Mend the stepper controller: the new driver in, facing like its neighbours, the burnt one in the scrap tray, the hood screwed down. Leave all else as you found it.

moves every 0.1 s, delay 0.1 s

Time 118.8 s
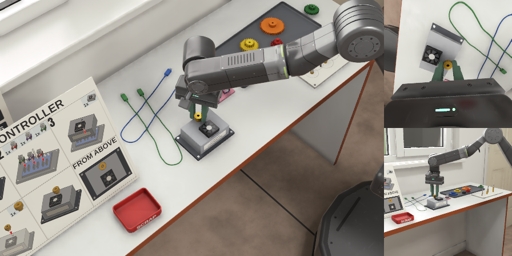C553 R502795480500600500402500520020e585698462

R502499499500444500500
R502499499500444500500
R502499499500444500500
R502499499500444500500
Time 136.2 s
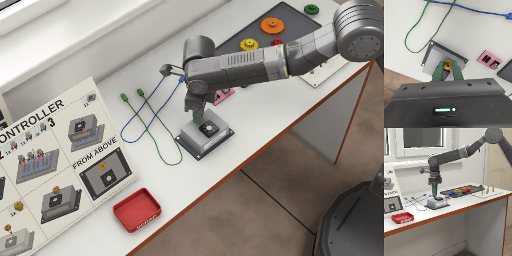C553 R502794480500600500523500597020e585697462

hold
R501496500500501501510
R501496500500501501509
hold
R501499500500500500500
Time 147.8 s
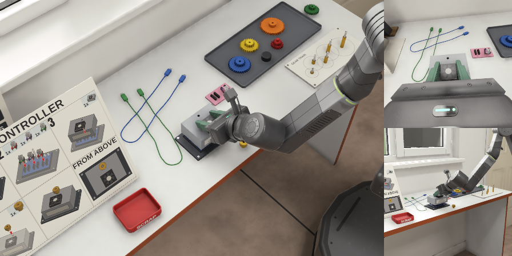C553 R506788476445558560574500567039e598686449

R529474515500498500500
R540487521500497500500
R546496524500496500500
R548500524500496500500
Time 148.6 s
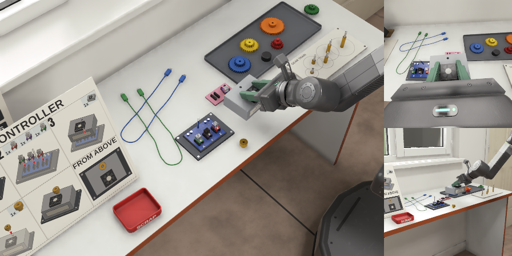C553 R536779492440557555568500574039e624672462

R506544503
R500534500
R501518500
R501506500
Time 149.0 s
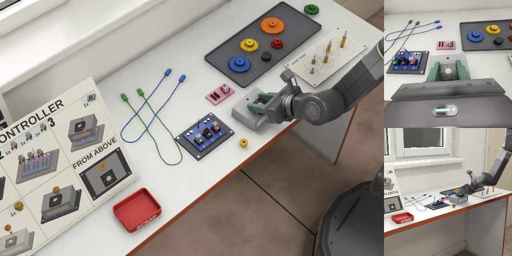C553 R541795494439557555567500574039e611678467

R501501499
hold
hold
R501500500500499500515
hold
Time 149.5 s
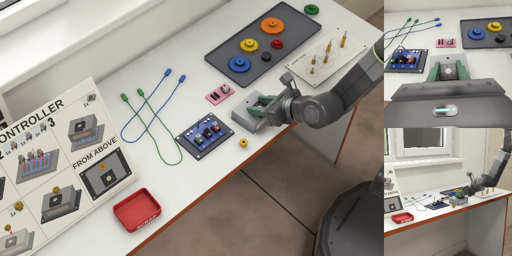C553 R541797494439557555567500574039e609679468

hold
hold
hold
hold
hold
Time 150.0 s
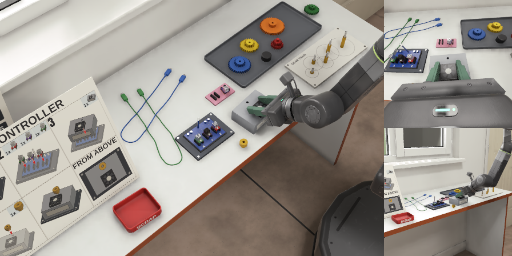C553 R541797494439557555567500575043e610679468

hold
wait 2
R500491500
R498482499500501500468
R485480489501501501500
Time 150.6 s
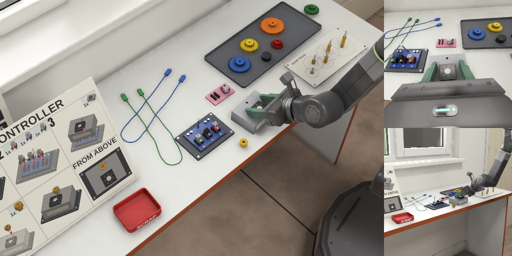C553 R541796494439558554566500575054e611678468

R470485477502502502500
R461492470502503502500
R460497469501503501500
R459501470499504500500
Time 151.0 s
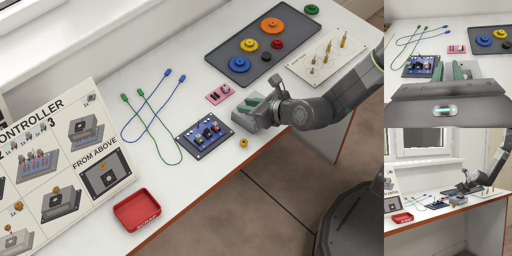C553 R530790486440555557569500573022e609679459

R461503470498505500500
R469509476499504499500
R479514484499503499500
R490510492
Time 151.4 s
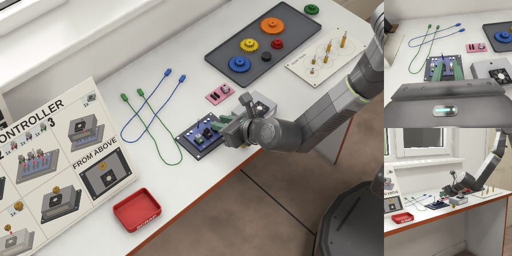C553 R513792473444557560573500568022e599686448

hold
hold
hold
hold
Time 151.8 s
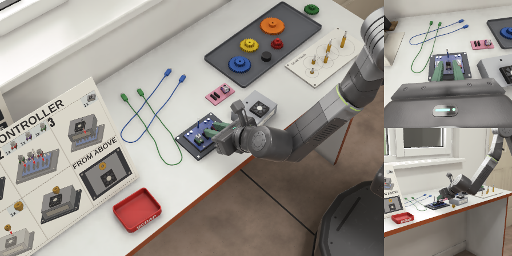C553 R510795471445557561574500567022e596689446

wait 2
R495504507
R490510513
R490513512
R494511508
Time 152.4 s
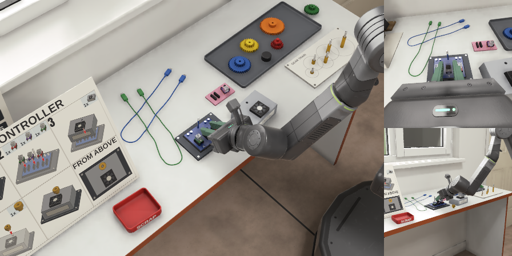C553 R507798475445557561574500567022e593691448

hold
R501501501
hold
R501499501500500500478
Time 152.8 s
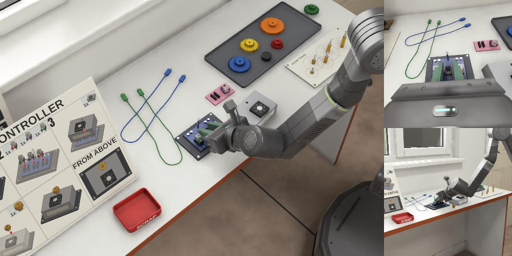C553 R506800476445557561574500567022e590693449

hold
hold
hold
hold
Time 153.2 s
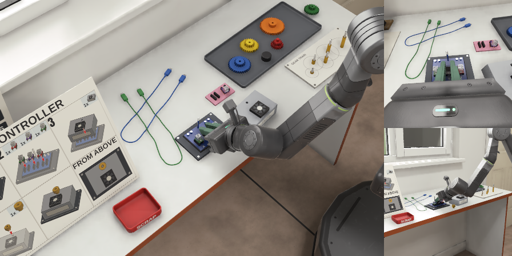C553 R506800476445557561574500567011e590693449

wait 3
R501494500
R501488500
R501475500
R500467498500499500500
R493470488500496500500
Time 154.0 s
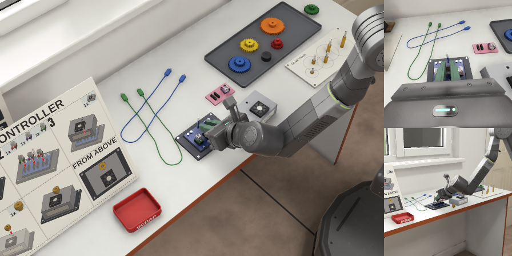C553 R506795476445557561574500567011e593690449

R484476477501493501500
R475486467501490501500
R471496462500488501500
R469500459500488501500
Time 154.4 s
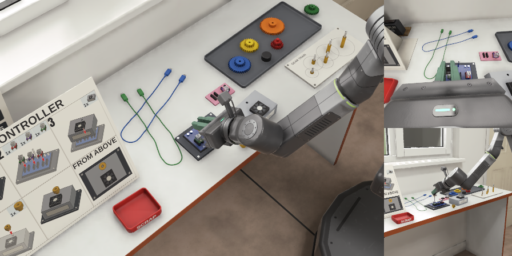C553 R499785467439557555567500574011e597687446

R469499459501487502500
R469500459501487502500
R470500460500487501500
R469499459500487501500
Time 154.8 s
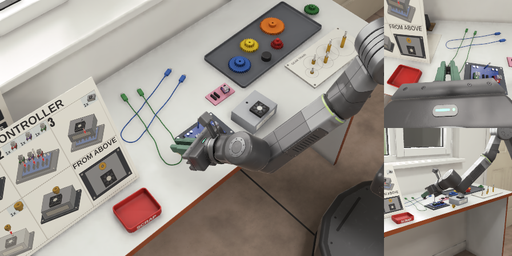C553 R486786449429555544553500585011e592693441

R469499459500487501500
R469500459500487501500
R470502460500487502500
R471509461500489502500
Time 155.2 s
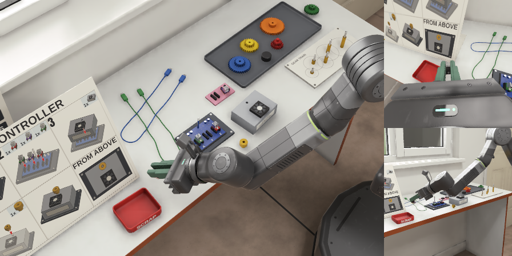C553 R472786431422554530536500593011e587699435

R473516464500491501500
R480520473
R488519483500498501500
R495512492
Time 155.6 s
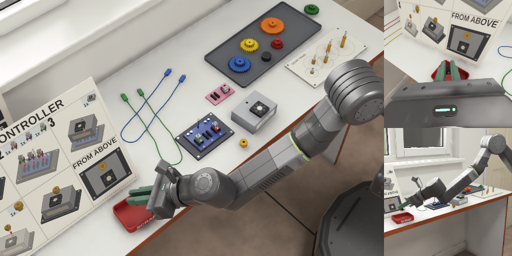C553 R460792416418553520524500597011e579710429

hold
hold
hold
R501499500
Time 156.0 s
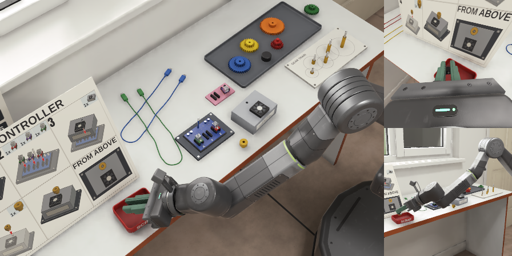C553 R459796414417553519523500597011e578713428

hold
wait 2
R504510506
R506520510
R504519508
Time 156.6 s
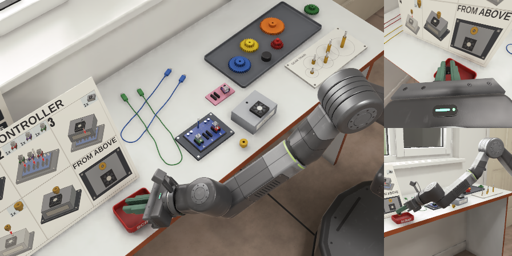C553 R459797415417553520523500597011e577714429

R502512503
R501505501
hold
hold
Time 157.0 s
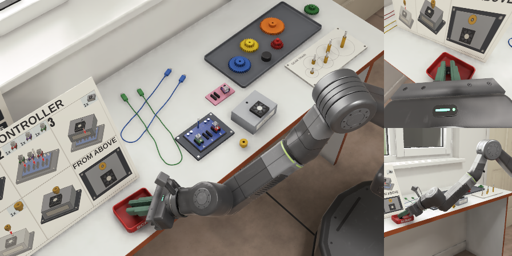C553 R460803417417553520523500597011e575716430

R501501500500500499516
hold
hold
hold
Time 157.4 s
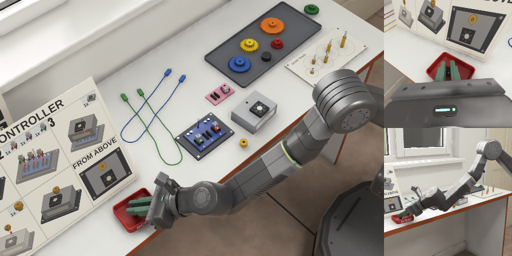C553 R460803417418553520523500597011e575716430

hold
hold
R501498501
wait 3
R501490500
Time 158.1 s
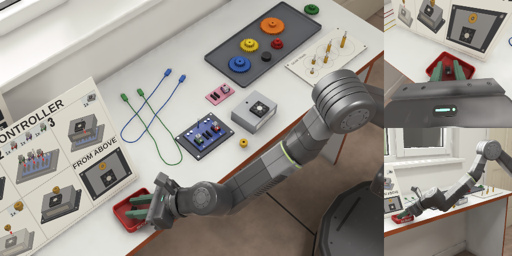C553 R460804417418553520523500597027e575716430

R502480501498502501500
R505469505486512504500
R509464512474524507500
R515470523469531507500
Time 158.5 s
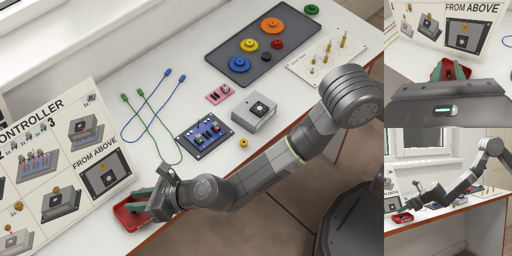C553 R461794418418553522534514593027e578712430

R522483533470533505500
R527493541471534503500
R530498545472536503500
R530500546473537504500
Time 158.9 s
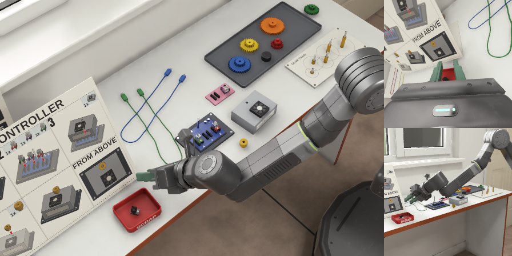C553 R470788433429561535569552550027e584703432

R530500546474537504500
R530500545475538505500
R529499545476539505500
R528499544477539505500
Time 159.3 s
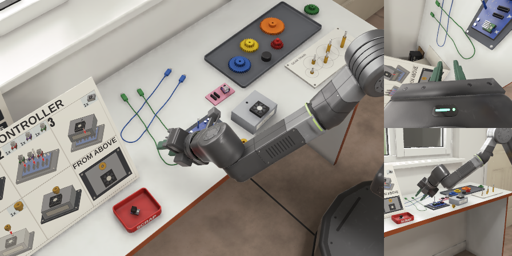C553 R482788453446572544575565485027e589696438

R528500544478539506500
R528500543479540506500
R528500543480540506500
R527499542480541506500
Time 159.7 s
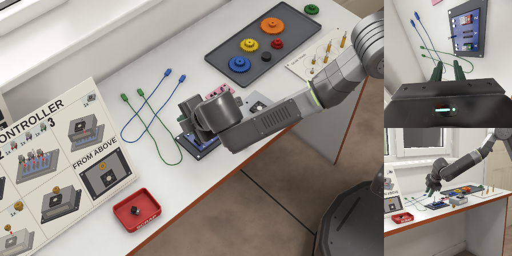C553 R494788471466583544542555428027e592692446

R528499541481541505500
R527499541482541505500
R526498540482541505500
R526499540482541504500
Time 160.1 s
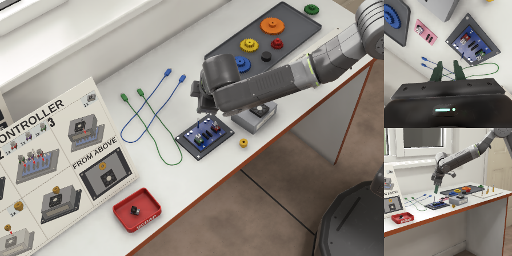C553 R505788489483592534485532406027e594689456

R526500539483541504500
R524508536483541502500
R521516531483539500500
R514524522486532498500
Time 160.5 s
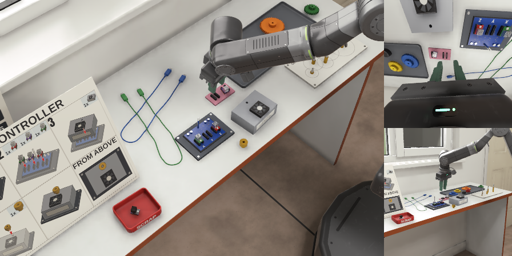C553 R515791505495599515430507429027e596688468

R509526513489523497500
R504517505494512498500
R502506502498504499500
hold
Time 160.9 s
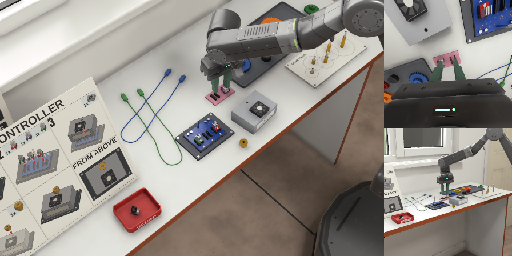C553 R518799510500600502413502451027e591693476

hold
R501499500
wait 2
R504499503
R508499506
R510499508500501499500
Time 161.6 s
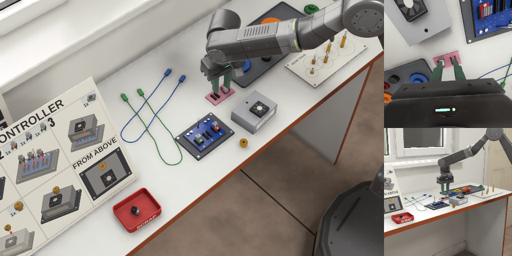C553 R519800511501600502413502451027e591693476

R509500507
R506504505
R503508502
R501511500
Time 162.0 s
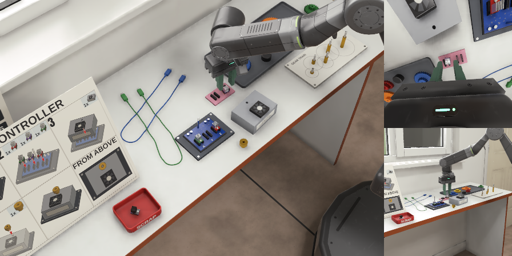C553 R522800514502600502412503452027e592693477

R500511500
R501506500
hold
hold
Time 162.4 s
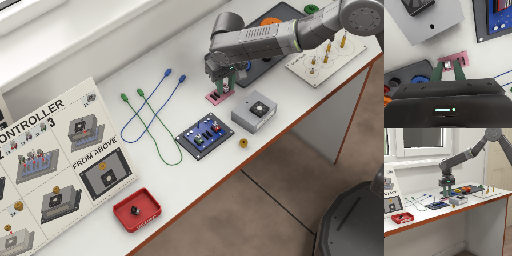C553 R522805514502600502412503452027e590695478

R501499500500500500473
hold
hold
hold
hold
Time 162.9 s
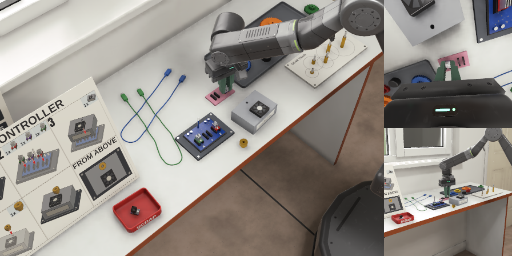C553 R522805514502600502412503452011e590695478

hold
R501499500
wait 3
R501494500
R501487500500497501500
R501473500502482503500
